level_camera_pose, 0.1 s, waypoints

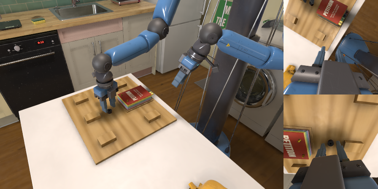R -154 565 632, 0 100 1, -65 0 -76, 37. L 150 439 644, -39 92 5, 58 20 79, 37. Base. Camera 612, 0 62 79, 100 1 0
R461641408500600501435500424037 L538610411461592505558520579037 B500500500

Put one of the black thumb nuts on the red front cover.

R461642408500600500436500424037 L538610411461592504557521579037
